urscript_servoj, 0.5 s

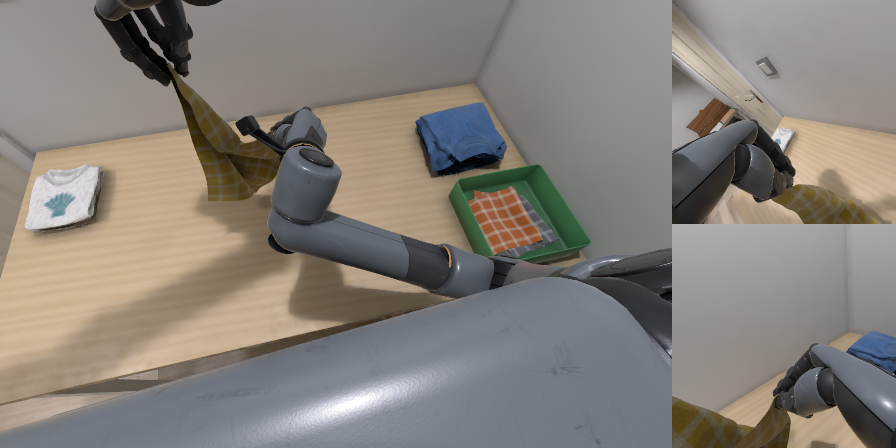R joints 14 21 -53 123 -30 -85 125, 524 -19 248, 61 49 -63, 64 -77 2, 0, tips 16 43 124, 24 52 125, 6 50 125, -13 47 121. L joints 124 53 -105 115 95 -92 133, 541 92 396, -1 -1 -100, -57 -82 2, 0, tips 15 -40 123, 23 -47 124, 6 -52 126, -13 -48 121. Torso joints 712. Base. Camera 111 -17 667, 44 -12 -89, -26 -96 0
servoj([0.2413, 0.3740, -0.9171, 2.1392, -0.5268, -1.4811, 2.1887]) # right
rq_move(255) # right
set_thumb([0.016, 0.043, 0.124]) # right
set_index([0.024, 0.052, 0.125]) # right
set_middle([0.006, 0.050, 0.125]) # right
set_ring([-0.013, 0.047, 0.121]) # right
servoj([2.1677, 0.9271, -1.8241, 2.0121, 1.6622, -1.6138, 2.3295]) # left
rq_move(255) # left
set_thumb([0.015, -0.040, 0.123]) # left
set_index([0.023, -0.047, 0.124]) # left
set_middle([0.006, -0.052, 0.126]) # left
set_ring([-0.013, -0.048, 0.121]) # left
set_torso([0.712])
set_base([0.000, 0.000, 0.0000])

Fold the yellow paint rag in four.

servoj([0.2623, 0.4429, -0.8218, 2.2569, -0.3056, -1.5219, 1.9695]) # right
set_thumb([0.021, 0.072, 0.110]) # right
set_index([0.022, 0.034, 0.118]) # right
set_middle([0.006, 0.040, 0.120]) # right
servoj([2.1361, 0.9873, -1.8129, 2.0947, 1.5912, -1.5574, 2.2624]) # left
set_thumb([0.020, -0.065, 0.112]) # left
set_index([0.022, -0.033, 0.117]) # left
set_middle([0.006, -0.042, 0.120]) # left
set_ring([-0.012, -0.049, 0.121]) # left
